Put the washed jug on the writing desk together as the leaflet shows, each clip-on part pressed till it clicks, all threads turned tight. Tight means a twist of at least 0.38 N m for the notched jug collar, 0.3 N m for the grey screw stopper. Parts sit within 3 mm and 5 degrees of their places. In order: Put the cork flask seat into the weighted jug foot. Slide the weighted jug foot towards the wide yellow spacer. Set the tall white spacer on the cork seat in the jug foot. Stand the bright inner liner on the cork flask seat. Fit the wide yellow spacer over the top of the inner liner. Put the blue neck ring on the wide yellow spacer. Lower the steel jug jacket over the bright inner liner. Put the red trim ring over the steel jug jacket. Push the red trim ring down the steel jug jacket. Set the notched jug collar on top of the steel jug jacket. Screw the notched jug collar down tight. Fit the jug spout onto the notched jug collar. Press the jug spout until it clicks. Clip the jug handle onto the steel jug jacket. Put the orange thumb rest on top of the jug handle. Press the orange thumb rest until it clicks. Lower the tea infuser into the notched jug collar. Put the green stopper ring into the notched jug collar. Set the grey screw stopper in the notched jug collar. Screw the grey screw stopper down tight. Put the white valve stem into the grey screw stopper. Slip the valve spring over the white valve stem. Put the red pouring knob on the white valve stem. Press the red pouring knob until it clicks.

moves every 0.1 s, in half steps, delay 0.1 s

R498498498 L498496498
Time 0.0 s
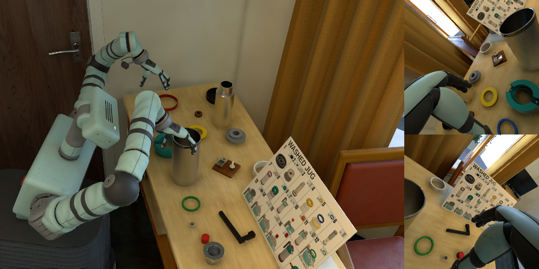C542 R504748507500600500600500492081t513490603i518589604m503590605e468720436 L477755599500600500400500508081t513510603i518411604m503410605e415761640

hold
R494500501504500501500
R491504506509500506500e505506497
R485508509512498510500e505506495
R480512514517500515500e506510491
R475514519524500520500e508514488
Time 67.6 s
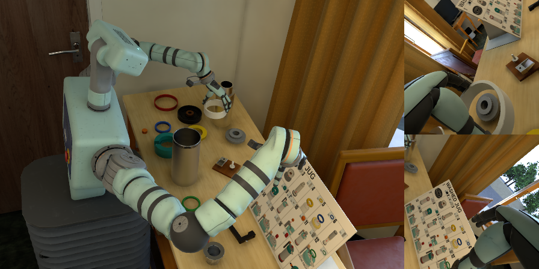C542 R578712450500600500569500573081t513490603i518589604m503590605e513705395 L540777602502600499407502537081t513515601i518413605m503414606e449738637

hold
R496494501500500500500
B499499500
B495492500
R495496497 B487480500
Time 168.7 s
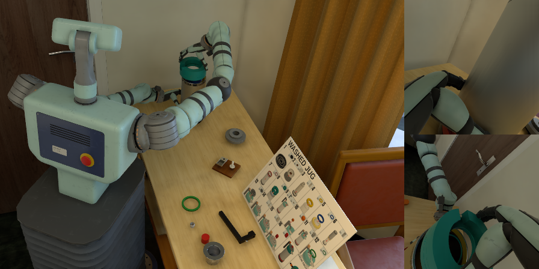C542 R514752637500600501410500543081t514479598i518597599m504597602e535725558 L511803639585531456454500411081t512513601i518409604m504411605e414772586

Lt500501499i500499499m500498500
Lt500502499i500498499m500498499
Lt500502499i500498499m500497499
Lt500505497i500493495m500493496
Lt501510494i500487489m500488492
Rt497508503i501483505 Lt499513490i500480482m500484488
Lt500510492i500485486m500487490
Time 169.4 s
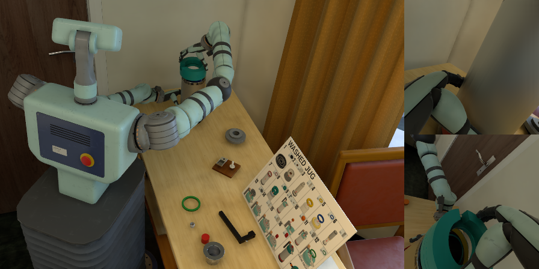C542 R514752637500600501410500543081t514479598i518597599m504597602e535725558 L511803638585531456454500411081t513523597i518400598m504400599e414772586

Lt500506494i500493494
Li500500501
hold
hold
hold
hold
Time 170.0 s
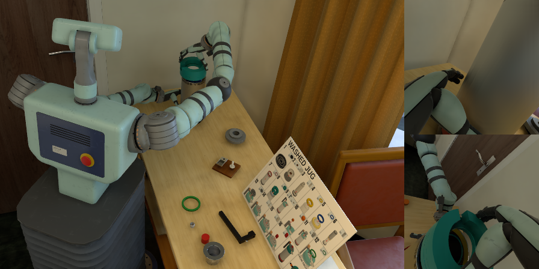C542 R514752637500600501410500543081t513479598i518596599m504597602e535725558 L511803638585531456454500411081t513531589i518390590m503389591e414772586

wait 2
L493494497
L478492504
L462488516
L444486525
L431486530
L438486527
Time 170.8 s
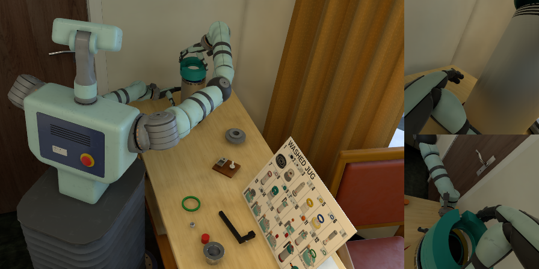C542 R514752637500600501410499543081t513479598i518596599m504597602e535725558 L504802642585531456454500411081t513531589i518390590m503389591e408775587

L455488519
L477492509
hold
hold
hold
